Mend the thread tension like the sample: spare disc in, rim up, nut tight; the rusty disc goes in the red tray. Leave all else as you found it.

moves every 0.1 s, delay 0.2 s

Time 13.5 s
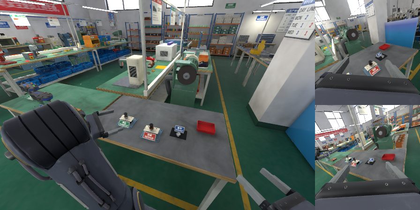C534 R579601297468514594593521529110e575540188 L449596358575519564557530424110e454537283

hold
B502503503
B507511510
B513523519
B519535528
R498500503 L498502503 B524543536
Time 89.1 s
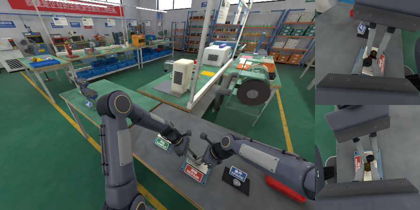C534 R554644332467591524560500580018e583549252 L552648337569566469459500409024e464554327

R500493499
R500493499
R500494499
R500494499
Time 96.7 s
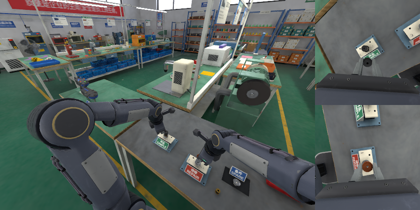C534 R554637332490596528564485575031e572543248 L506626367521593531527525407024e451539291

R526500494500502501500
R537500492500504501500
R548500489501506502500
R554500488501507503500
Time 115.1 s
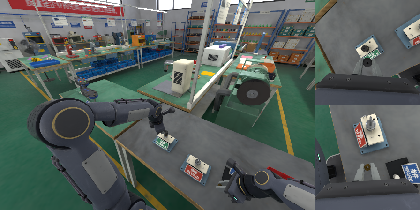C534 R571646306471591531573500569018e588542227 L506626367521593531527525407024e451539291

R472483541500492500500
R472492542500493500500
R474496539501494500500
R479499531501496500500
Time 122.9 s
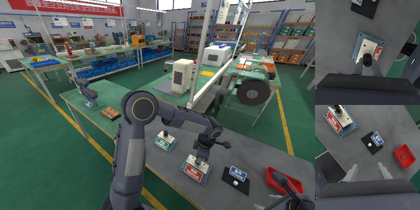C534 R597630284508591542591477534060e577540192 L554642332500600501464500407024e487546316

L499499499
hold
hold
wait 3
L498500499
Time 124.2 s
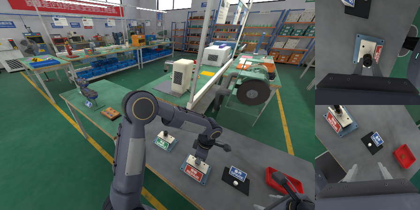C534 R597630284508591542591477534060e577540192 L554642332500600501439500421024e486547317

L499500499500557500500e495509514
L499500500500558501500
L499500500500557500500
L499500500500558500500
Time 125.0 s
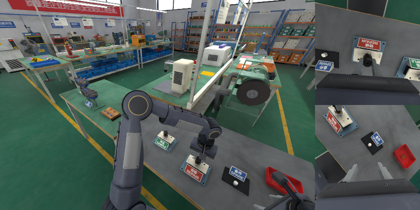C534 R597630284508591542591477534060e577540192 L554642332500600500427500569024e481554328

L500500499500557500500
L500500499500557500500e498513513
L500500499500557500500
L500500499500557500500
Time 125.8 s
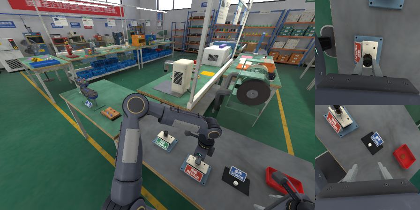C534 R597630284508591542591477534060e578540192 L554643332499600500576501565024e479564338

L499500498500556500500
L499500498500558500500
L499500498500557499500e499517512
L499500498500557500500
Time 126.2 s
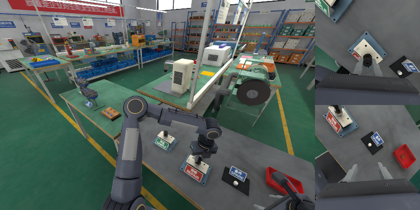C534 R597630284508591542591477534060e577540192 L554642331499600500599501488024e478570342

L499500498500556500500
L499500498499550500500e499516509
L499500498499540500511
L499500498500523500500
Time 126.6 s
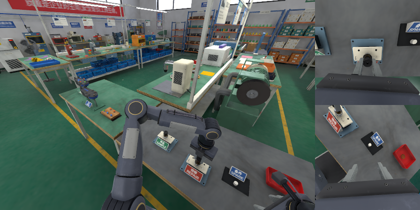C534 R597630284508591542591477534060e577540192 L554643332500600501560501420024e478577347

L499500498500508500500
hold
L499500499499497500500
L499500500500485500500
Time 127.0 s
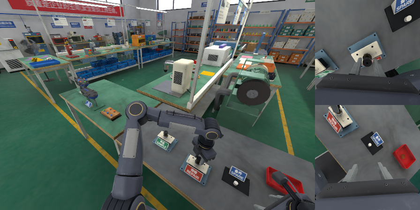C534 R597629284508591542591477534060e577540192 L554643331500600501534501406035e478578348

L499499500500470500500e500493496
L500499499500456500500
L500499499500447500500
L500499499500444500500e500484491
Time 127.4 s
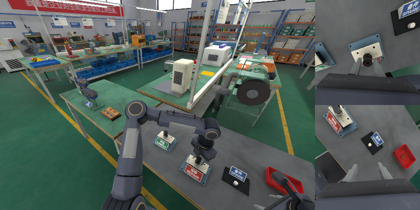C534 R597629284508591542591477534060e577540192 L554643331500600500561500421035e478575346

L499499499500444500500
L499500500500443500500
L499499500501442500500e501485489
L500499499501443500500
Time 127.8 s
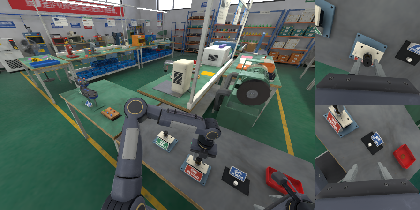C534 R597630284508591542591477534060e578540192 L554643331500600500600500500035e478568341

L500500499500444500500
L500499500500444500500
L499499500500442500500e502488489
L499499499500444500500
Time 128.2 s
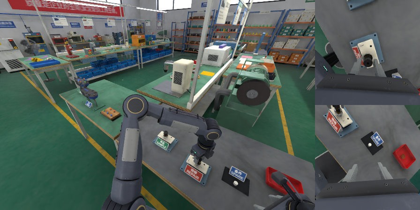C534 R597630284508591542591477534060e578540192 L554643331500600500574500567035e479562336

L499499499500443500500
L500499499500443500500
L500499500500442500500e503491489
L499500500500444500500
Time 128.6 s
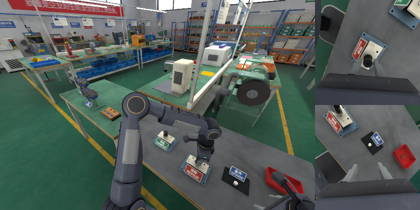C534 R597630284508591542591477534060e577540192 L554643331500600500489500599035e481557331

L499500500500443500500
L499499499500442500500
L500499499501444500500e504492490
L499499499501444500500
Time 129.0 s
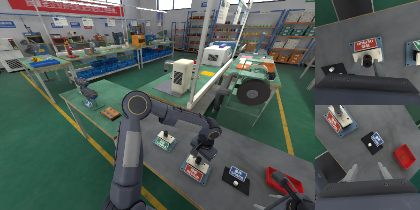C534 R597629284508591542591477534060e577540192 L554643332500600500425500567035e482552326

L499500499500444500500
L500499500500443500500
L500499500500443500500
L499499500500443499500
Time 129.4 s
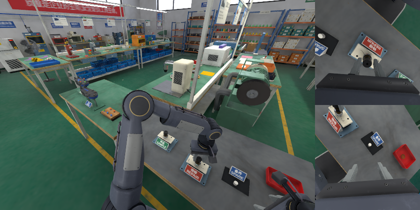C534 R597630284508591542591477534060e577540192 L554643332500600500402500479035e485549321

L499500499500443499500e503495492
L499500499500451500500
L499499500500461500500
L500499500500477500500
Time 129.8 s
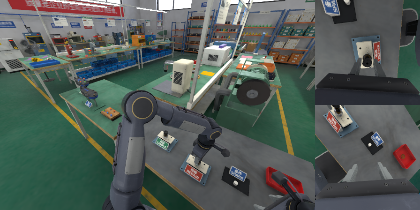C534 R597630284508591542591477534060e577540192 L554643332500600500439500420035e486547317

hold
hold
L499499499500500500482
hold
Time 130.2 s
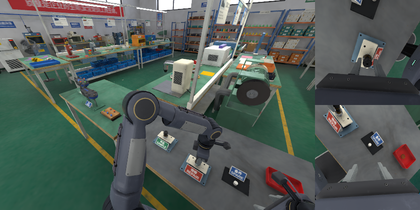C534 R597630284508591542591477534060e577540192 L554643332500600500464500407035e487546316

hold
hold
hold
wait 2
L499499499500501500491
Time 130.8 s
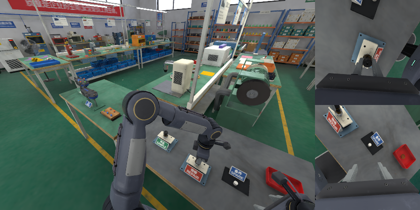C534 R597630284508591542591477534060e577540192 L554643332500600500464500407025e487546316

hold
L499499499500500500500
hold
L499499499500502500500
L499500499500515500500
L499500499500530500500
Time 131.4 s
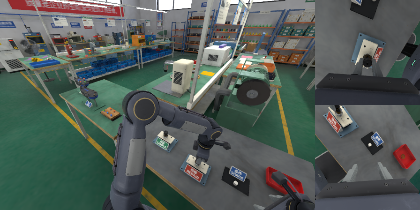C534 R597630284508591542591477534060e577540192 L554643332500600500463500407025e487546316

L499500499500544500500
L499500499500552500500
L499500499500555500500e494507513
L499500499500557500500
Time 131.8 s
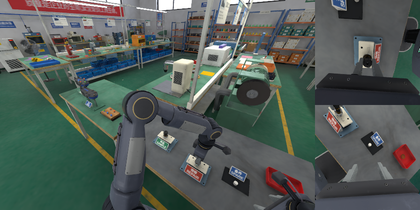C534 R597630284508591542591477534060e577540192 L554643332500600500424500435025e486548319

L499500499500557500500
L499500499500557500500
L499500499500557500500e494509513
L499500499500557500500
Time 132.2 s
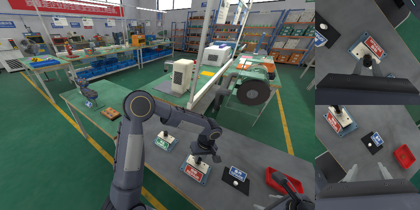C534 R597630284508591542591477534060e577540192 L554643332500600500401500513025e484551324

L499500499500558500500
L499500499500557500500
L499500499500556500500e495512514
L499500499499557500500
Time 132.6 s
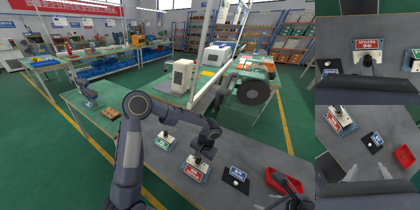C534 R597630284508591542591477534060e577540192 L554643332500600500443500582025e481555329

L499500499499558500500
L499500499500558500500
L499500499500558500500e497514514
L499500499500556500500
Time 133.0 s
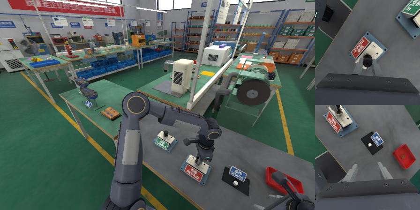C534 R597630284508591542591477534060e577540192 L554643332500600500523500597025e479560334

L499500499500557500500
L499500499500556500500
L499500498500558500500e498518514
L499500498500557500500
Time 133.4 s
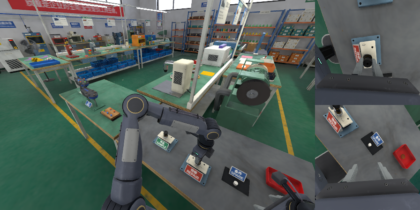C534 R597630284508591542591477534060e577540192 L554643332500600500588500548025e478565339

L499500498500557500500
L499500498500556500500
L499500498500558500500e500519512
L499500498500557501500
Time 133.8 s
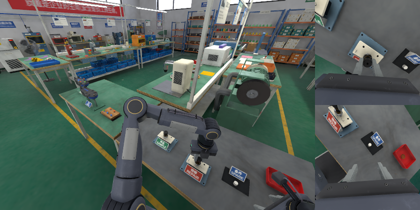C534 R597630284508591542591477534060e577540192 L554643332500600500595500468025e477572344

L499500499500548501500
L499500499500538500510
L499500499500522500500e501509505
L499500499500509500500
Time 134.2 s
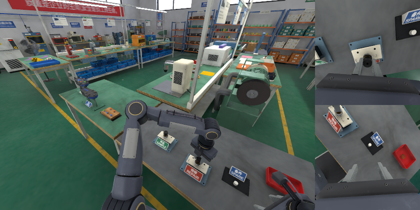C534 R597630284508591542591477534060e577540192 L554643332500600500547500412025e477578347

hold
hold
hold
L499499499500497500500
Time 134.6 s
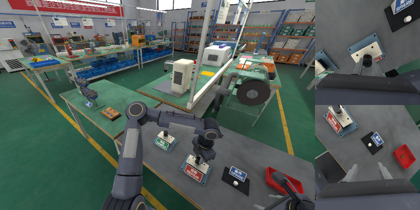C534 R597630284508591542591477534060e577540192 L554643332500600500534500406031e477579348

L499499499500485500500
L499499499500470500500
L500499500500456500500e501488493
L500499499500447500500
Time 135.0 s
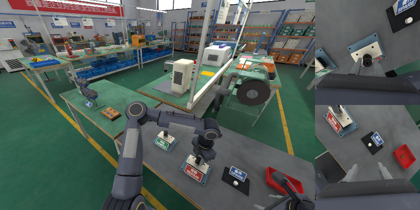C534 R597630284508591542591477534060e577540192 L554643331500600500548500412035e477577347

L500499499500444500500
L499499499500444500500e501485490
L499499500500443500500
L499499500500443500500
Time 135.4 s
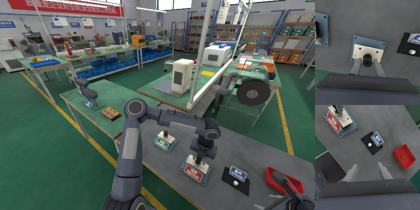C534 R597630284508591542591477534060e578540192 L554643331500600500595500470035e478570343

L500499499500443500500e503486489
L500499499500443500500
L499500500500443500500
L499499499500444500500
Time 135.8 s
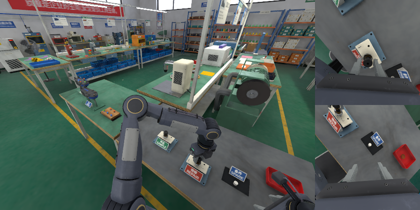C534 R597630284508591542591477534060e577540192 L554643332500600500586500551035e479564338

L499499499500444500500e503489490
L500499499500444500500
L499500500500442500500
L500499500500442500500
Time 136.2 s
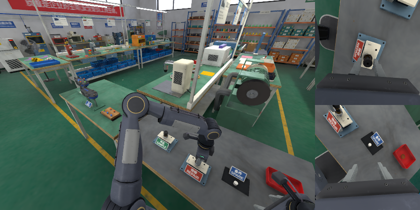C534 R597630284508591542591477534060e577540192 L554643332500600500521500598035e480559333

L499499499500444500500e504492489
L499499499500443500500
L499500499500443500500
L500499499500444500500
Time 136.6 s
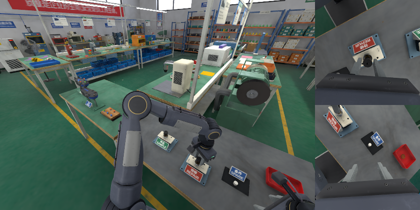C534 R597630284508591542591477534060e577540192 L554643332500600500441500581035e482554327

L499499500500443500500
L499499500500443500500e504493491
L499499499500443500500
L499500499500442500500
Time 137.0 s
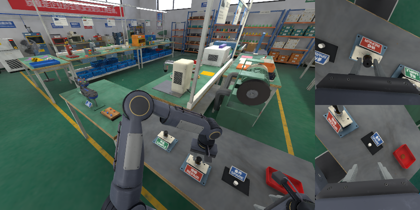C534 R597629284508591542591477534060e577540192 L554643332500600500401500511035e484550323

L500500499500444500500
L500499500500444500500e504495491
L499499500501452500500
L499499500501461500500
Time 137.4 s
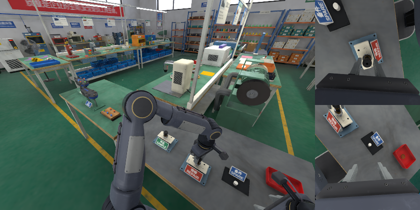C534 R597630284508591542591477534060e577540192 L554643332500600500425499433035e486548318

L499499499500478500500
L499499499500492500500
hold
L499500500500500500482
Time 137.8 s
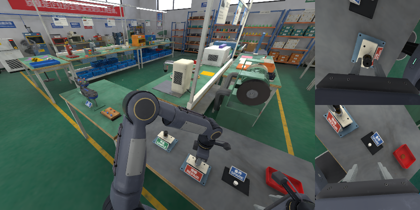C534 R597630284508591542591477534060e577540192 L554643332500600500463500407035e487546316

hold
hold
hold
hold
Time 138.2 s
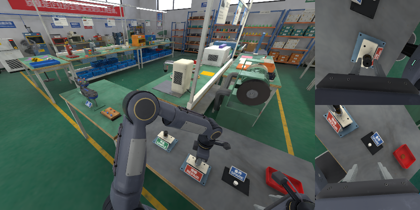C534 R597630284508591542591477534060e577540192 L554643332500600500464500407035e487546316

hold
hold
L499499499500500500491
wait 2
L499499499500515499500
L499499499500532499500
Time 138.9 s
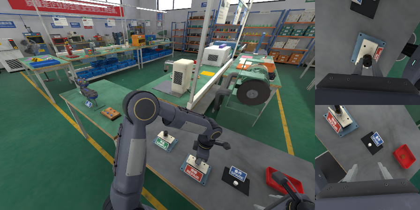C534 R597630284508591542591477534060e577540192 L554643332500600500464500407024e487546316

L499499499500545500500
L499499499500553500500e495507512
L499499499500555500500
L499499498500556500500
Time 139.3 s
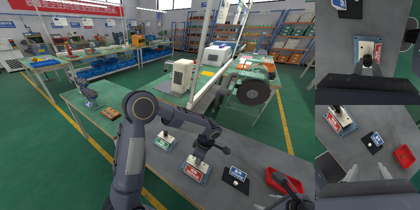C534 R597630284508591542591477534060e577540192 L554643332500600500423500436024e485548319

L499499498500558500500
L499499498500558500500e495509514
L499499498500557500500
L499499498500557500500
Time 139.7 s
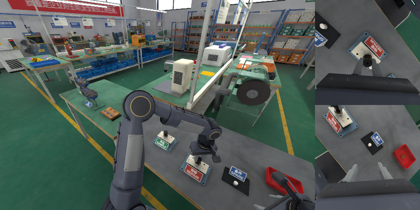C534 R597630284508591542591477534060e577540192 L554643332500600500401500513024e483551324

L499499498500556500500
L499499498500557500500e495511514
L499499498500558500500
L499499499500557500500
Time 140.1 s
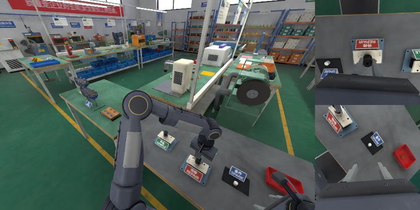C534 R597630284508591542591477534060e577540192 L554643332500600500452500588024e481555329

L499499499500558500500
L499499499500558500500e496514514
L499499499500556500500
L499499499500556501500
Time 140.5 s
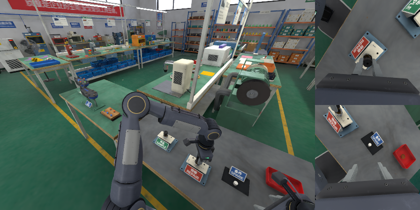C534 R597630284508591542591477534060e577540192 L554643332500600500523500597024e479560334

L499499499500557501500
L499499499500558500500e497517514
L499499499500558500500
L499499499500557500500
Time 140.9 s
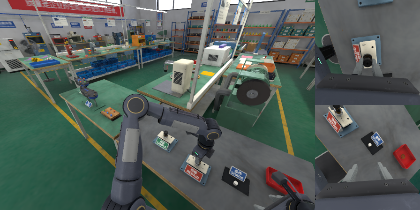C534 R597630284508591542591477534060e577540192 L554643332500600500588500548024e478566339

L499499499500556500500e499517512
L499499499500556500500
L499499499500557500500
L499499499500555500500
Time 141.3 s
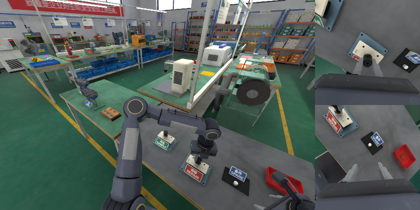C534 R597630284508591542591477534060e577540192 L554643332500600500594500467024e477573344

L499499499500548500500e500517510
L499499499500539500510
L499499499500523500500
hold
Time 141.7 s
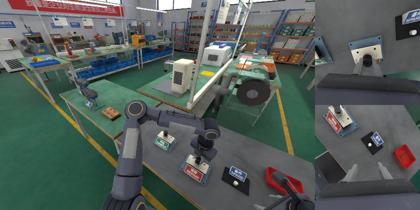C534 R597630284508591542591477534060e577540192 L554643332500600500547500412024e477579348

hold
hold
hold
L500500500500498500500
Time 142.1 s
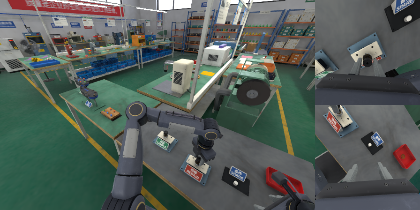C534 R597630284508591542591477534060e577540192 L554643332500600500534500406034e477579348

L500500499500485500500
L499499499500470500500
L499499499500456500500
L500499499500448500500e501487492
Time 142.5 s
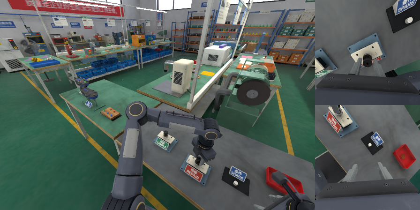C534 R597630284508591542591477534060e577540192 L554644331500600500548500412034e477577347

L500499500500444500500
L499499500500443500500
L499499499500443500500e502484489
L500499499500444500500
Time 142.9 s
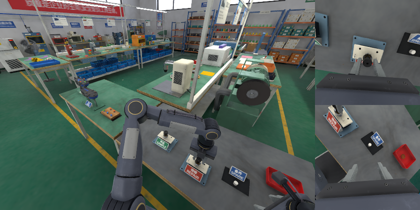C534 R597630284508591542591477534060e577540192 L554643332500600500598500480034e478570343

L500499499500444500500
L499499500500444500500e502487489
L499499500500443500500
L499500499500443500500
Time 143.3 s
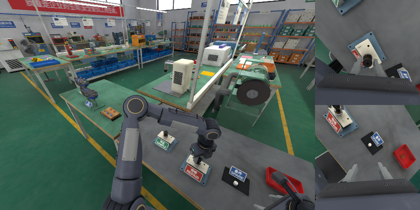C534 R597630284508591542591477534060e577540192 L554643332500600500586500550034e479564338

L500499499500442500500e504488489
L500499499500442500500
L499499500500443500500
L499499499500443500500
